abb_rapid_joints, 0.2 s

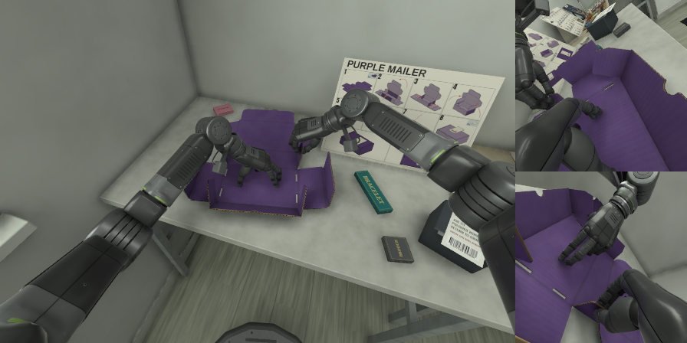R joints 79 27 -75 61 102 -59 -66, 629 -106 66, 23 1 -97, 8 100 3, 0, tips 13 42 124, 17 54 125, 4 54 125, -10 40 61, -21 40 55. L joints 53 13 -39 73 67 -82 -50, 536 25 15, 1 -3 -100, -9 100 -3, 96, tips 15 9 123, 24 -102 125, 7 -102 125, -10 -40 66, -21 -39 59. Torso joints 257. Base. Head 3 44. Camera 109 4 545, 67 4 -74, 5 -100 0
T_ROB_R: MoveAbsJ [78.8,27.4,-75.1,61.1,101.9,-58.6,-65.5], vmax, fine, tool0;
T_ROB_R: g_MoveTo 0.0;
T_ROB_R: Set_thumb [12.6,42.2,123.7];
T_ROB_R: Set_index [16.7,53.9,124.7];
T_ROB_R: Set_middle [4.0,54.5,125.0];
T_ROB_R: Set_ring [-9.8,40.0,61.0];
T_ROB_R: Set_little [-21.3,39.7,55.3];
T_ROB_L: MoveAbsJ [53.2,13.0,-38.6,73.0,67.4,-81.8,-50.2], vmax, fine, tool0;
T_ROB_L: g_MoveTo 96.0;
T_ROB_L: Set_thumb [15.0,9.4,123.2];
T_ROB_L: Set_index [23.8,-102.4,125.4];
T_ROB_L: Set_middle [6.6,-102.2,125.1];
T_ROB_L: Set_ring [-9.7,-40.0,65.8];
T_ROB_L: Set_little [-21.2,-39.2,59.3];
Set_torso [257.2];
Set_base [0.0,0.0,0.0];
Set_head [3.0,44.0];

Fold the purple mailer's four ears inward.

T_ROB_R: MoveAbsJ [78.2,33.8,-78.0,75.0,95.2,-47.9,-60.3], vmax, fine, tool0;
T_ROB_R: Set_thumb [20.1,74.2,106.7];
T_ROB_R: Set_index [19.6,36.4,117.0];
T_ROB_R: Set_middle [5.1,38.4,116.1];
T_ROB_R: Set_ring [-9.8,40.0,58.9];
T_ROB_R: Set_little [-20.3,40.7,53.6];
T_ROB_L: MoveAbsJ [52.9,12.9,-39.0,72.3,67.2,-81.9,-50.7], vmax, fine, tool0;
T_ROB_L: g_MoveTo 81.3;
T_ROB_L: Set_thumb [13.2,4.2,124.2];
T_ROB_L: Set_index [23.9,-102.5,125.6];
T_ROB_L: Set_middle [6.4,-96.6,126.6];
T_ROB_L: Set_ring [-9.7,-40.1,66.4];
T_ROB_L: Set_little [-20.4,-38.9,58.6];
Set_torso [256.0];
Set_base [-0.1,0.0,0.0];
